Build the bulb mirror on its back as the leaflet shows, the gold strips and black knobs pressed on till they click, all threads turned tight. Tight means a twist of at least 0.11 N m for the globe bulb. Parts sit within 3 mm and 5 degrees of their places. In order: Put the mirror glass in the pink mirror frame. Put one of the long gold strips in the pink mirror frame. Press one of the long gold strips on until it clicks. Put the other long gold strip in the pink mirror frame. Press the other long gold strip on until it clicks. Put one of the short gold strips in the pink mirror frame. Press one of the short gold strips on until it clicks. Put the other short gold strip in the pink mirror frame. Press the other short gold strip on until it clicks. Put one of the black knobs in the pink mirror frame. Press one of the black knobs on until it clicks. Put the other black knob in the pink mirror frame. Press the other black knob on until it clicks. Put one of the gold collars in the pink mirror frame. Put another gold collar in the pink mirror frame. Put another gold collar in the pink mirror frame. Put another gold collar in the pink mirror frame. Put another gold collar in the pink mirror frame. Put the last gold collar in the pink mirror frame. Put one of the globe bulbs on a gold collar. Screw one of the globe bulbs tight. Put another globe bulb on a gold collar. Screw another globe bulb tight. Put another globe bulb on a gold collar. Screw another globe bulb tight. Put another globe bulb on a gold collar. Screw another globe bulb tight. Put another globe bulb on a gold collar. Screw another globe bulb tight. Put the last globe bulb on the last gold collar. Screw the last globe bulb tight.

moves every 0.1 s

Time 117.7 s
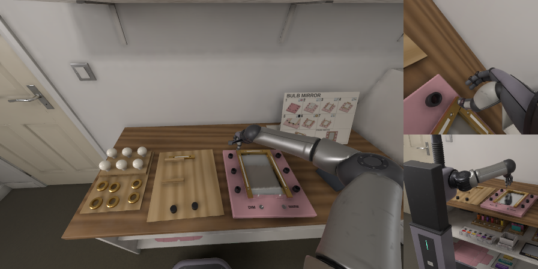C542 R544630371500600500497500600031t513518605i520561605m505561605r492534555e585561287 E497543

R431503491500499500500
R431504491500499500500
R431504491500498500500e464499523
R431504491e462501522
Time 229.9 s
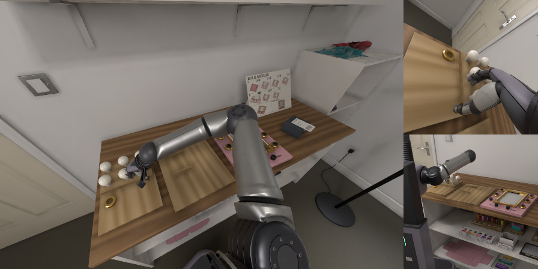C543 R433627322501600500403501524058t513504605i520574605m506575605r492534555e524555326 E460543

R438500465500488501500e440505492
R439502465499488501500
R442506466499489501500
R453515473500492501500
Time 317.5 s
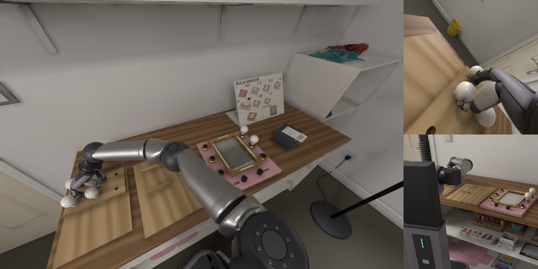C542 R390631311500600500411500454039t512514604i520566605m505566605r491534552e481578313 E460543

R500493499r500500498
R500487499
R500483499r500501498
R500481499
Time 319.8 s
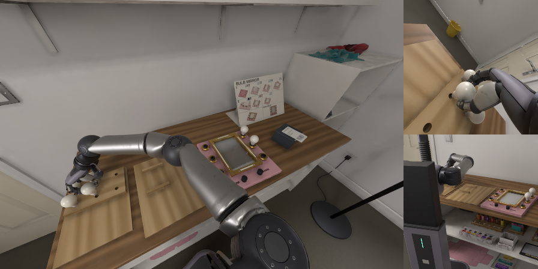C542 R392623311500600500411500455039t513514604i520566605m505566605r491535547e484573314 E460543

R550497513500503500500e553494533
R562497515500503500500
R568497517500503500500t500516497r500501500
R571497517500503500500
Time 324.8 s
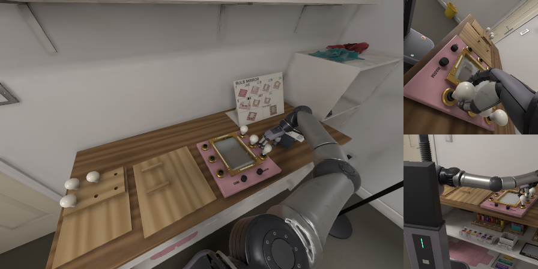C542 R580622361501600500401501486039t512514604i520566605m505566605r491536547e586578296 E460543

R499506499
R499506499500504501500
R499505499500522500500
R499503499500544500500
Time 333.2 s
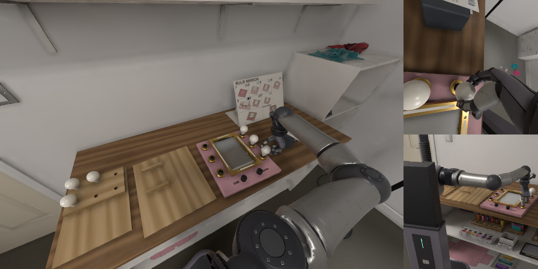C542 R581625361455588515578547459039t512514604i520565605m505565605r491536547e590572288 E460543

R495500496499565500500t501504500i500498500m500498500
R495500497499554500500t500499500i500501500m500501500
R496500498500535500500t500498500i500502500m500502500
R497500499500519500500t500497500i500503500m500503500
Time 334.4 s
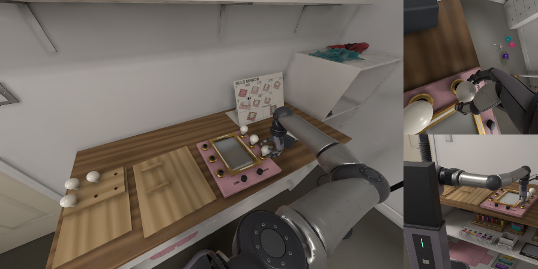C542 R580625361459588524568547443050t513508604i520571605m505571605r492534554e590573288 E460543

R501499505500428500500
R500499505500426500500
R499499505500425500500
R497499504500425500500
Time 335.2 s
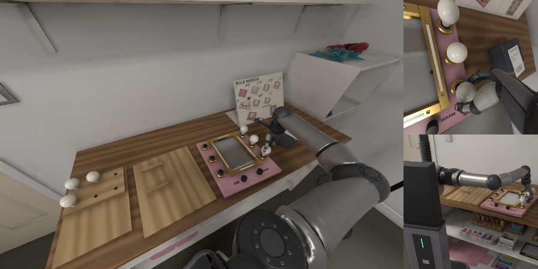C542 R580625361480587456550548572050t513508604i520571605m506571605r492534556e590572288 E460543

R494499501500425500500
R494499500501425500500
R494499499501425500500
R495499497501425500500
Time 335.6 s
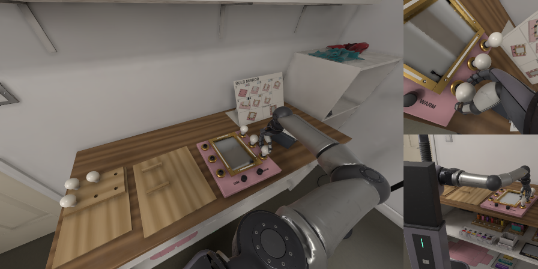C542 R580625361519588456479548585050t513508604i520571605m506571605r492534556e590573288 E460543

R495499496500425500500
R496500496500426500500
R496500495500426500500
R497499495500426501500
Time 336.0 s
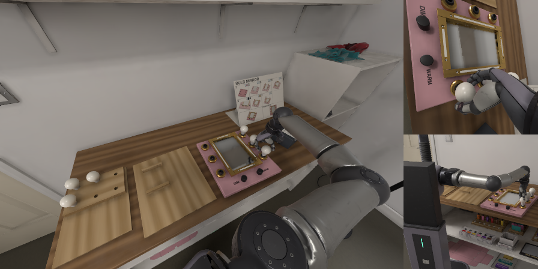C542 R579625361545588484422547542050t513508604i520571605m506571605r492534556e590574288 E460543

R498499495500425501500
R500499495500425500500
R501499495500425500500
R502499495500425500500
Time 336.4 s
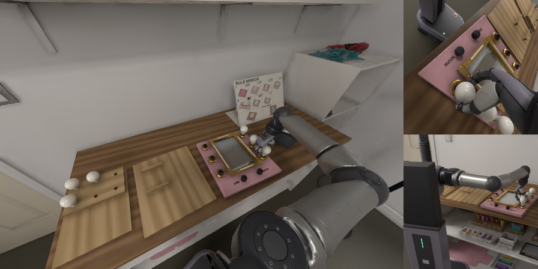C542 R580625360542588523417547470050t513508604i520571605m506571605r492534556e590574288 E460543

R502499496500425500500
R503499497500426500500
R503499498500431500500t500505500i500495500m500495500
R503499498500440500500
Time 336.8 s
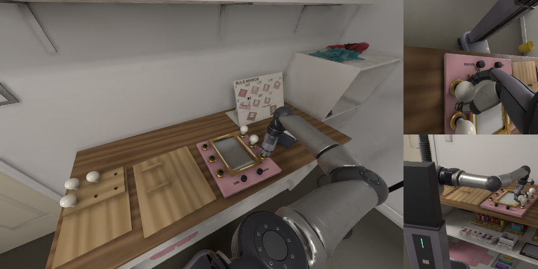C542 R580625360512588546464547419046t513510604i520568605m506568605r492534556e590574288 E460543

R502500499500456500500t500505500i500495500m500495500
R501500499500475500500t500504500i499500500m500495500
R499500500500502500500t499500500i500501500m499500500
R497500500500532500500t500505500i500497500m500498500r500500499
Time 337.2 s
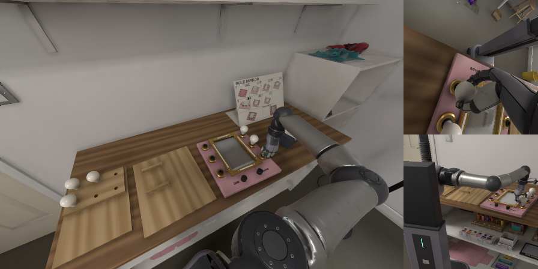C542 R580625360501588547483547413042t512512605i520568605m505566606r492534556e590574288 E460543

R495500501500555500500t500511499i500494500m500495499r500500497
R494500502500567500500t502515498i499492499m500492498
R494499502500572500500
R495499503500573500500t503516497i499491499m500491498r500500498
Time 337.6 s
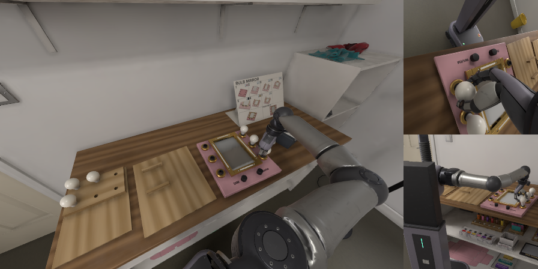C542 R580626360533588534430547446039t512514605i520566605m505565605r492534553e590574288 E460543

R496499504500574500500r500500498
R496499504500574500500r500500498
R497499504500575500500r500500498
R498499505500575500500
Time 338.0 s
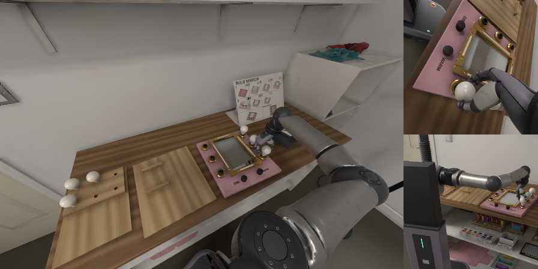C543 R579626361548588498414548515039t512513605i520565605m505565605r492534550e590574288 E460543

R500499504500574500500r500501498
R501499504500574500500
R501499503501574500500
R502499503501575500500r500501498
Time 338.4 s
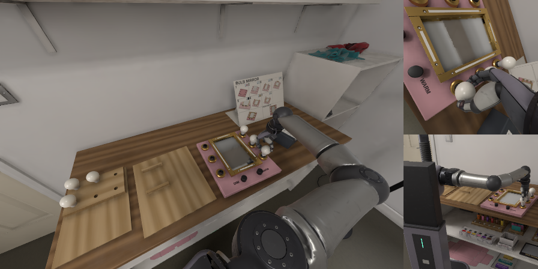C543 R580626361531588463453548574039t511513605i520565605m505565605r492535549e590573288 E460543

R503499502501575499500
R503499501500574499500
R503499500500574499500
R503499499500574500500t505516497r500501500
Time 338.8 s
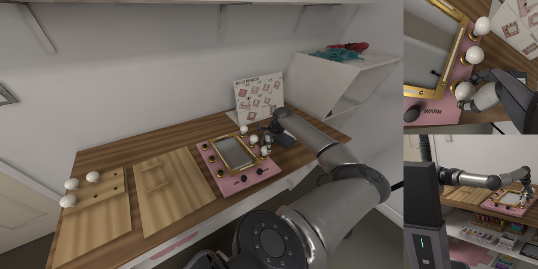C543 R580626361495588452524548585039t511513604i520565606m505565605r492536547e590572288 E460543

R503499498500574499500
R502499497500574499500
R501499496500575499500
R500499496500575499500
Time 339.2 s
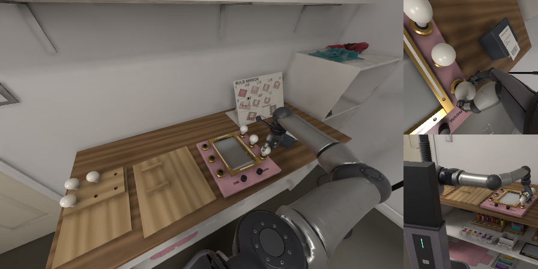C542 R580626361461588472579547539039t512514604i520565606m505565605r492537547e590572288 E460543

R500499495500574500500
R499499495500574500500
R498499495500574500500
R497500495499575499500
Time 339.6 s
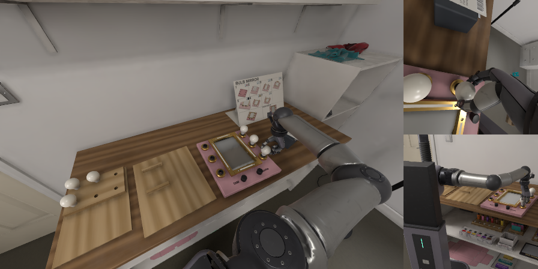C542 R581626360453588510582547468039t512514604i520566606m505565605r492537547e590572288 E460543

R496500496499569499500t502508499i499496499m500496499
R496499497499561500500t499500500i500499500m500499500
R496499498499545500500t500498500i500501500m500501500
R497499499500527500500t500497500i500502500m500502500
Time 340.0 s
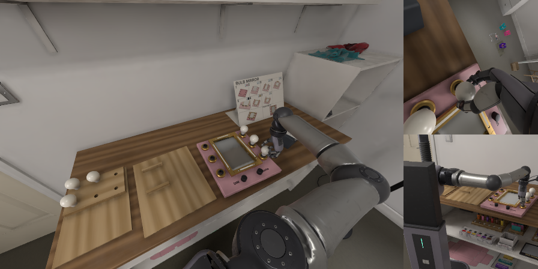C542 R580626360469588535547547425042t511512604i520567606m505567606r492537547e590573288 E460543

Rt501496500i500504500m500503500
Rt501496500i500504500m500504500r500499502
Rr500499504
Ri500501500r500499504
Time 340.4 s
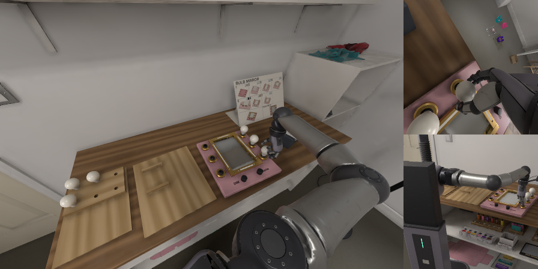C542 R580626360471588538542547422050t512508604i520571606m505571606r492536550e590573288 E460543

R500500499499496500500r500499505
R501500501500477500500i500499500m500500499r500499504
R501499502500454500500r500499504
R501499504500437500500r500499502
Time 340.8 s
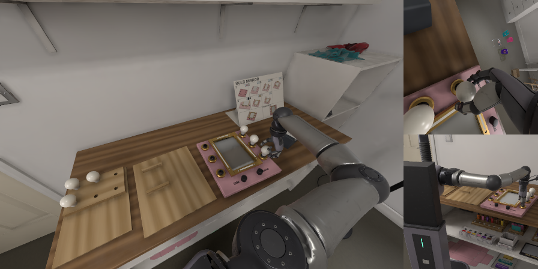C542 R580626360461588527563547438050t513508604i520571606m505571605r492534555e590573288 E460543

R501499504500430500500
R500499505500427500500
R499499504500426500500
R498499504500426500500
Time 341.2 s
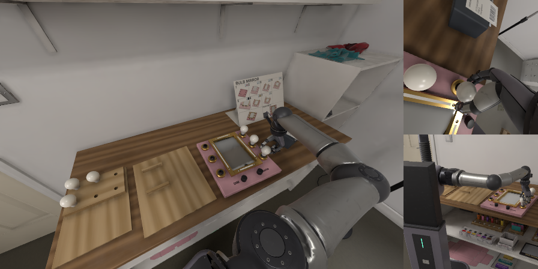C542 R580626361453588490588547503050t513508604i520570606m505571605r492534555e590572288 E460543

R497499504500426500500
R496499504500426500500
R496499503500426500500
R495499502500426500500
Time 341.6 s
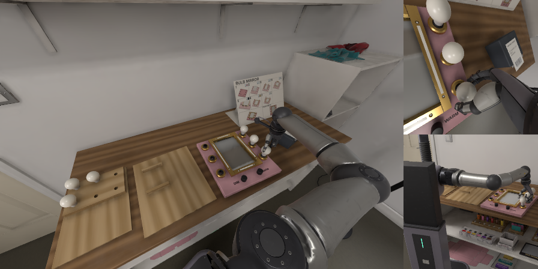C542 R580626361475588459557548567050t513508604i520570606m505571605r492534555e590572288 E460543

R494499501500426500500
R494499500500426500500
R494499500500425500500
R494500498500425500500
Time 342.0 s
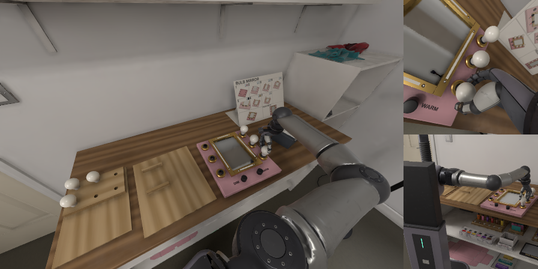C542 R580626361514587454489548587050t513508604i520570606m505571605r492534555e590573288 E460543

R495499497500426501500
R495499496500426501500
R496499496500426501500
R497500495501426500500
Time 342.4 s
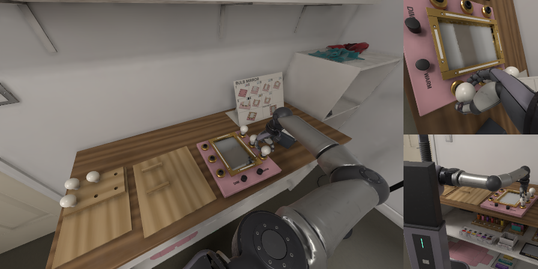C542 R579626361543588478428548550050t513508604i520570606m505571605r492534555e590574288 E460543

R498499495501426500500
R499499494500426500500
R500499495500426500500
R501500495500426501500
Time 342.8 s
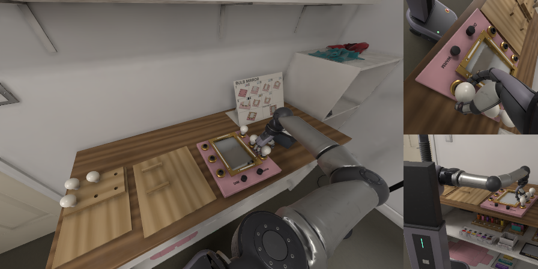C542 R579626360545588517414547481050t513508604i520570606m505571605r492534555e590574288 E460543

R502500496500426501500
R503499496500426501500
R504499497500428500500t500504500i500496500m500496501
R503499498500435500500t500505500i500490500m500490501
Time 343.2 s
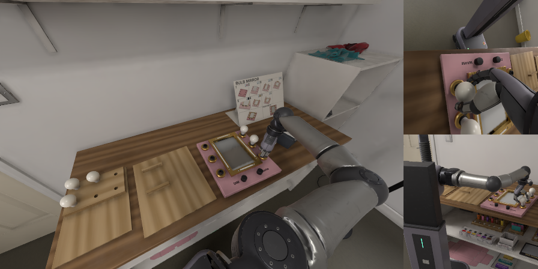C542 R580626360517588544455547424047t513510605i520568606m505569605r492534555e590574288 E460543

R502499499500447500500t500505500i500495500m500493500
R501499500500466500500t500504500i500499500m500494500
R500499500500487500500t500502500i499497499m500498499
R498500500500517500500t500508499i499494499m500495499r500500499
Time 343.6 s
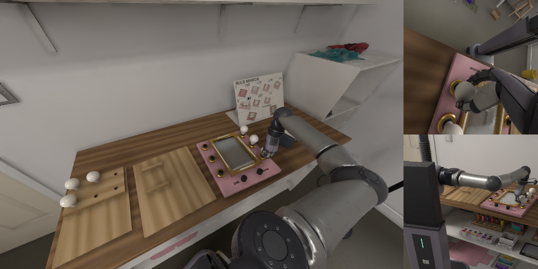C542 R580626360501588547484546413041t513512605i520566605m505565606r492534555e590574288 E460543

R496500501500544499500t500513498i499491499m500492498r500500497
R494500502500563499500t501515498i499491499m500491498
R494499503500571499500
R494499503500573500500r500500498
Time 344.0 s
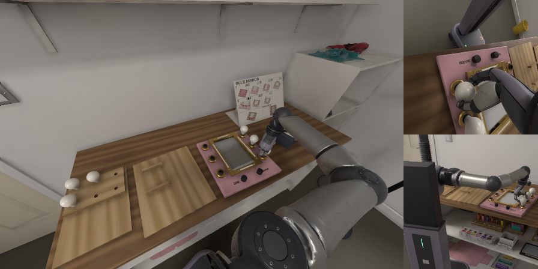C542 R580626360531588536434547441039t512513605i520565605m506565606r492534552e590574288 E460543

R495500504500574500500r500500498
R497500504500574500500r500500498
R498500505500574500500
R499499505500574500500r500500498
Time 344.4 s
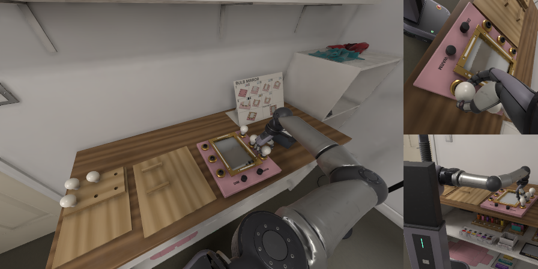C542 R580626361548588502412547509039t512513605i520565605m506564606r492534550e590574288 E460543

R500499505501575500500
R501499504501575500500
R501499504501575500500r500501499
R502499503500574500500
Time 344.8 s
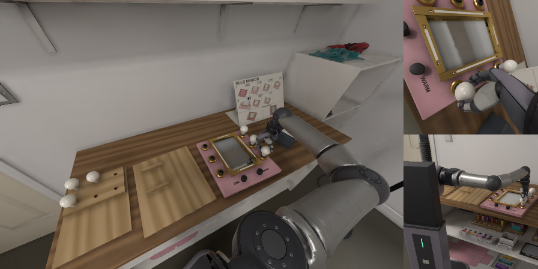C543 R580626361534588466448547571039t511513605i520565605m505564606r492534548e590573288 E460543

R503500502500574500500
R503500501500574499500
R504499500500574499500t504514498r500501499
R504499499500574499500
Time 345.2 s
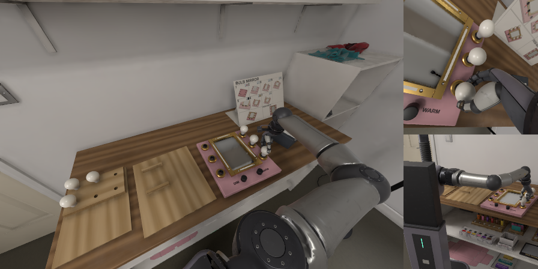C543 R580626361498588452518548586039t511513605i520565605m505564606r492535548e590572288 E460543

R503499498500575499500
R502499497500575500500
R502499496500575500500
R501499495500574500500
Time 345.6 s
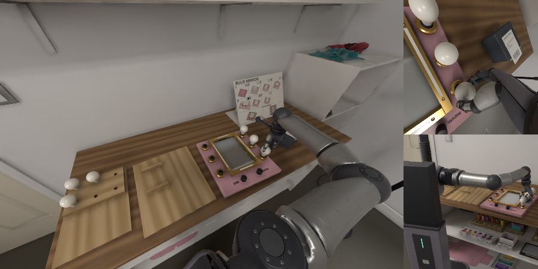C542 R580626361463588469576548544039t512513605i520565605m505564606r492536547e590572288 E460543

R500499495500574499500
R499499495499574499500
R497499495499574499500
R496499495500574500500
